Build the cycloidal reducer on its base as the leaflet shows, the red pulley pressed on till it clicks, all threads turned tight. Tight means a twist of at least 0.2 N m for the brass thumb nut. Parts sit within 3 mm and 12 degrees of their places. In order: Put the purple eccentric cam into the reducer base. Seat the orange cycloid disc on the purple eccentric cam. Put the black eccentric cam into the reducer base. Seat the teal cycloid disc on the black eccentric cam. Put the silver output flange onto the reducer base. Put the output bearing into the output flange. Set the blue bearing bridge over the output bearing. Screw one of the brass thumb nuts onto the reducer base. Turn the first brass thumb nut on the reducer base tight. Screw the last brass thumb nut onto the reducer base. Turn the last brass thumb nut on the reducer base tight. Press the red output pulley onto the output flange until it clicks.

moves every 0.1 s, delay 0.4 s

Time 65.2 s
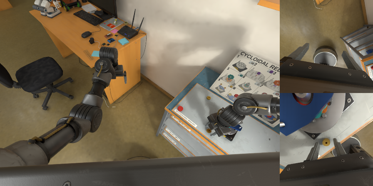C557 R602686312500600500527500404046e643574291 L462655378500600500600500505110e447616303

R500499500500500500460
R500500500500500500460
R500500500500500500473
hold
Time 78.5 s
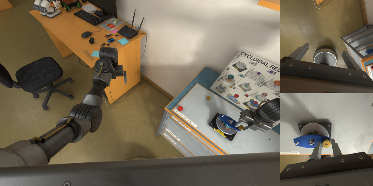C557 R635667310500600500586500450031e656559267 L462656378500600500600500505110e447616303

R500499500501438500500e500496502
R500499500500438500500
R500499501500439500500
R500500499500439499500
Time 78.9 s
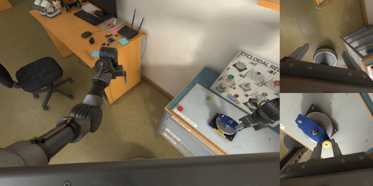C557 R635667310500600500595500531031e656559267 L462656378500600500600500505110e447616303

R500500500501438499500
R500500500501437500500
R500500500500439500500
R500500500500439500500
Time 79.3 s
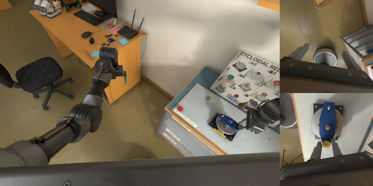C557 R635667310499600500537501593031e656558268 L462656378500600500600500505110e447616303

R499500500500438500500
R500500500500438500500
R500500499501439500500
R500499499501438500500e500496502
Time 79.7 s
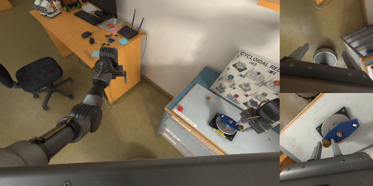C557 R635667310500600500450500587031e656558268 L462656378500600500600500505110e447616303

R500499500500438500500
R499499501500439500500
R500500499500438500500
R500500500501438500500
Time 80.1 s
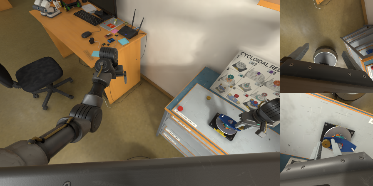C557 R635667310500600500401500515031e656558268 L462656378500600500600500505110e447616303

R500500500501438500500
R500500499500438500500
R500500500500442500469
R500500500500463500500
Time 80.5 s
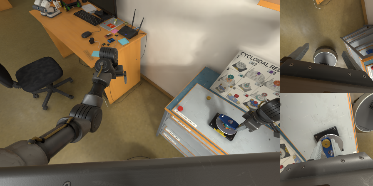C557 R635667310500600500434500425031e656557268 L462656378500600500600500505110e447616303

hold
hold
hold
hold
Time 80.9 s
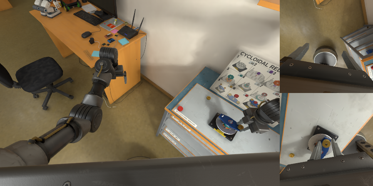C557 R635667310500600500501500400028e656558268 L462656378500600500600500505110e447616303

R500500500500525500500
R500500500500550500500
R500500500500561500500
R500500500500561500500
R500500500500562500500e500498502
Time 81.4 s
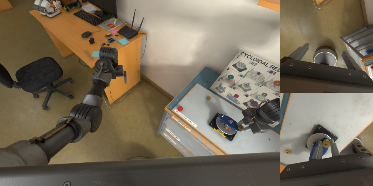C557 R635667310500600500503500400025e656558268 L462656378500600500600500505110e447616303

R500500500499562500500
R500500500499562500500
R500500500500562500500
R500500500500562500500
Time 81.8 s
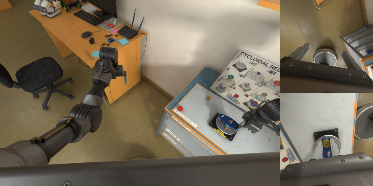C557 R635667310500600500426500433025e656558268 L462656378500600500600500505110e447616303

R500500500500562500500
R499500500500561500500
R499500500500563500500
R499500500500562500500
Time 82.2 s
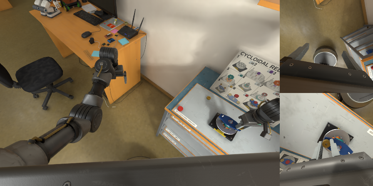C557 R635667310500600500401500516024e656558268 L462656378500600500600500505110e447616303

R499500500500562500500
R499500500500561501500
R499500500500562501500e500498501
R499500500500562500500
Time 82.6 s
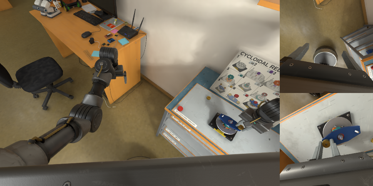C557 R635667310500600500451500587024e656558268 L462656378500600500600500505110e447616303

R499500500500561500500
R499500500500561501500
R499500500500562501500
R500500500500562501500
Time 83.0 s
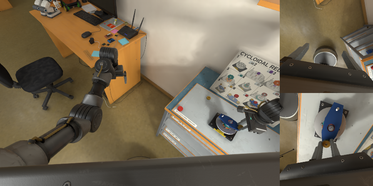C557 R635667310500600500537500593024e656559268 L462656378500600500600500505110e447616303

R500500500500561501500
R500500500499562500500
R500500500499558500510
R499500500500538500507
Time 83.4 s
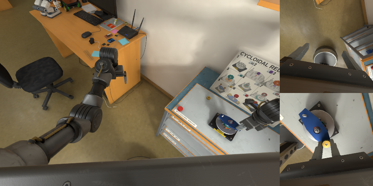C557 R635667310500600500595500530024e656559267 L462656378500600500600500505110e447616303

hold
R500499500
R500499500500496500500
R500500500500475500500
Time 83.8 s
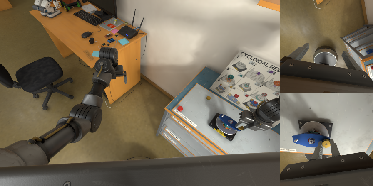C557 R635667310500600500586500449027e656560267 L462656378500600500600500505110e447616303

R500500500500452500500e500496503
R500500500500440500500
R500499500500439500500
R500500499500439500500
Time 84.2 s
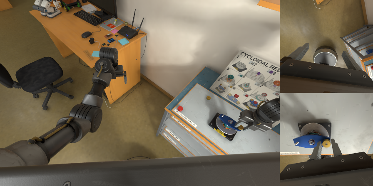C557 R635667310500600500586500449031e656560267 L462656378500600500600500505110e447616303

R500500500500439500500
R500500500500438500500
R500500500500438500500
R500500499501438500500
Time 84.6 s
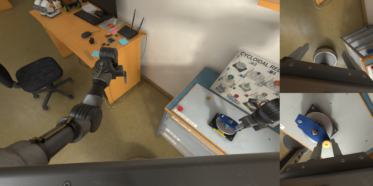C557 R635667310500600500595500531031e656559268 L462656378500600500600500505110e447616303

R500500499501439500500
R500499500500438499500
R500499500500438499500
R499500500500438500500e500497502
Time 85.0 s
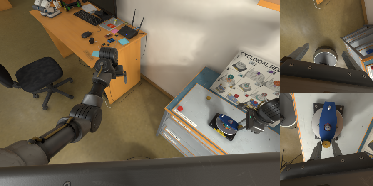C557 R635667310500600500536500593031e656559268 L462656378500600500600500505110e447616303

R500500500500438500500
R500499501501439500500
R500500499500439500500
R500500499500439500500
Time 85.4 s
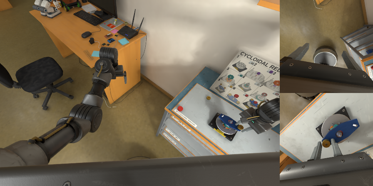C557 R635667310500600500440500580031e656559268 L462656378500600500600500505110e447616303

R500500500500439500500
R500500500501438500500
R499500500501438500500
R499499500500439500500
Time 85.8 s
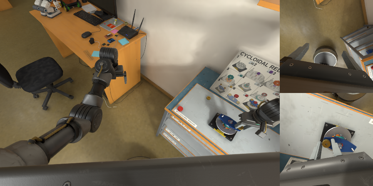C557 R635667310500600500401500515031e656558268 L462656378500600500600500505110e447616303

R500499500500439500500e500497503
R500500501500438500500
R500500500500441500469
R500500499500463500500
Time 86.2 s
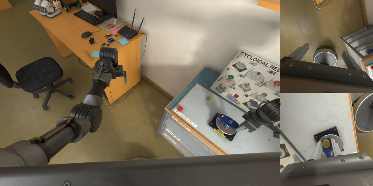C557 R635667310500600500426500432031e656558268 L462656378500600500600500505110e447616303

hold
R500500500500498500500
hold
hold
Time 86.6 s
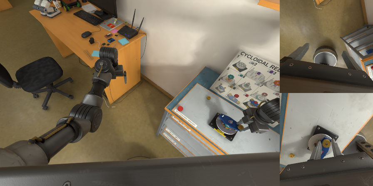C557 R635667310500600500504500400025e656557268 L462656378500600500600500505110e447616303

R500500500500525500500
R500500500500550500500
R500500500500561500500
R500500500500561500500
R500500500500561500500
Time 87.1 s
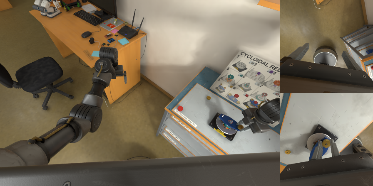C557 R635667310500600500503500400025e656557269 L462656378500600500600500505110e447616303

R500500500500562500500
R500500500500562500500e500497502
R500500500500562500500
R499500500499561501500
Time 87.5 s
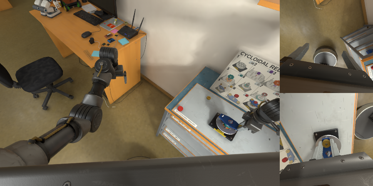C557 R635667310500600500426500433024e656558268 L462656378500600500600500505110e447616303

R499500500500561501500
R499500500500562500500
R499500500500562500500
R499500500500562501500
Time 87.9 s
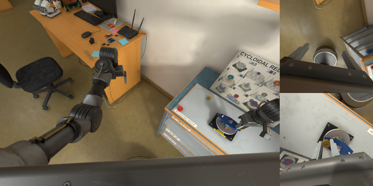C557 R635667310500600500401500516024e656558269 L462656378500600500600500505110e447616303

R499500500500561501500
R499500500500562501500
R499500500500562500500
R499500500500562500500
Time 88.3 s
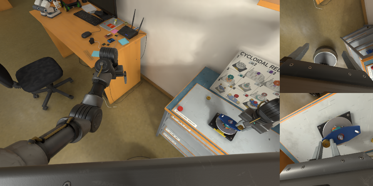C557 R635667310500600500450500587024e656558268 L462656378500600500600500505110e447616303

R499500500500562501500
R499500500500562501500e500499501
R499500500500562501500
R499500500500562501500
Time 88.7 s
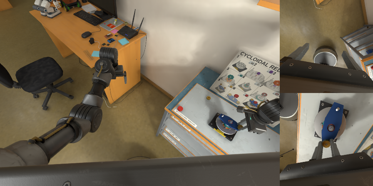C557 R635667310500600500537500593024e656559268 L462656378500600500600500505110e447616303

R499500500500562501500
R500500500499561501500
R500500500499558501510
R500500500500537500507
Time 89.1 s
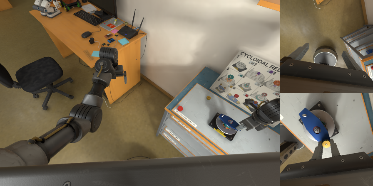C557 R635667310500600500595500530024e656559268 L462656378500600500600500505110e447616303

R500500500500515500500
hold
R500500499500496500500
R500500500500475500500
